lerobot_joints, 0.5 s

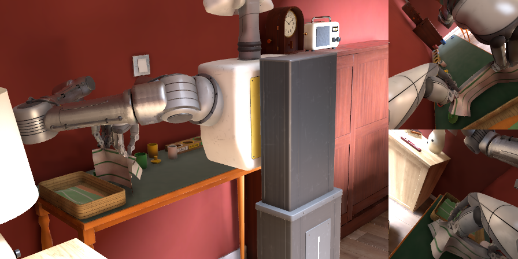R joints 66 22 -60 118 67 -72 12, 467 155 152, 0 0 -100, 1 100 0, 0, tips 19 50 132, 25 62 134, 5 53 135, -12 54 132. L joints 63 58 -53 105 105 -66 -37, 619 161 151, 0 -1 -100, 0 100 -1, 0, tips 19 -51 133, 25 -64 135, 7 -52 136, -11 -52 132. Torso joints 690. Base. Camera -801 976 596, 73 -64 -24, -67 -74 -4
{"right_j1.pos": 66.0, "right_j2.pos": 21.8, "right_j3.pos": -60.1, "right_j4.pos": 118.1, "right_j5.pos": 66.7, "right_j6.pos": -71.7, "right_j7.pos": 12.1, "right_grip.pos": 0, "right_thumb_x.pos": 18.6, "right_thumb_y.pos": 49.9, "right_thumb_z.pos": 131.8, "right_index_x.pos": 24.7, "right_index_y.pos": 62.4, "right_index_z.pos": 133.6, "right_middle_x.pos": 4.7, "right_middle_y.pos": 52.7, "right_middle_z.pos": 135.2, "right_ring_x.pos": -11.8, "right_ring_y.pos": 53.9, "right_ring_z.pos": 131.8, "left_j1.pos": 62.8, "left_j2.pos": 58.2, "left_j3.pos": -53.3, "left_j4.pos": 104.6, "left_j5.pos": 105.0, "left_j6.pos": -66.4, "left_j7.pos": -36.6, "left_grip.pos": 0, "left_thumb_x.pos": 18.7, "left_thumb_y.pos": -50.8, "left_thumb_z.pos": 133.0, "left_index_x.pos": 24.9, "left_index_y.pos": -63.6, "left_index_z.pos": 135.0, "left_middle_x.pos": 7.1, "left_middle_y.pos": -52.4, "left_middle_z.pos": 135.6, "left_ring_x.pos": -11.2, "left_ring_y.pos": -52.2, "left_ring_z.pos": 131.6, "t1.pos": 690.3, "forward.pos": 0.0, "left.pos": 0.0, "turn_left.pos": 0.0}

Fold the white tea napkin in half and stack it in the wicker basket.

{"right_j1.pos": 65.9, "right_j2.pos": 22.1, "right_j3.pos": -60.0, "right_j4.pos": 118.3, "right_j5.pos": 66.9, "right_j6.pos": -71.7, "right_j7.pos": 12.0, "right_grip.pos": 0, "right_thumb_x.pos": 21.6, "right_thumb_y.pos": 76.7, "right_thumb_z.pos": 116.7, "right_index_x.pos": 22.5, "right_index_y.pos": 48.0, "right_index_z.pos": 127.4, "right_middle_x.pos": 5.3, "right_middle_y.pos": 42.1, "right_middle_z.pos": 129.0, "right_ring_x.pos": -11.8, "right_ring_y.pos": 53.8, "right_ring_z.pos": 131.8, "left_j1.pos": 62.9, "left_j2.pos": 58.0, "left_j3.pos": -53.4, "left_j4.pos": 104.6, "left_j5.pos": 104.8, "left_j6.pos": -66.3, "left_j7.pos": -36.4, "left_grip.pos": 0, "left_thumb_x.pos": 22.7, "left_thumb_y.pos": -81.7, "left_thumb_z.pos": 116.0, "left_index_x.pos": 22.0, "left_index_y.pos": -44.6, "left_index_z.pos": 127.0, "left_middle_x.pos": 5.5, "left_middle_y.pos": -39.6, "left_middle_z.pos": 128.6, "left_ring_x.pos": -11.2, "left_ring_y.pos": -52.4, "left_ring_z.pos": 131.6, "t1.pos": 690.3, "forward.pos": 0.0, "left.pos": 0.0, "turn_left.pos": 0.0}
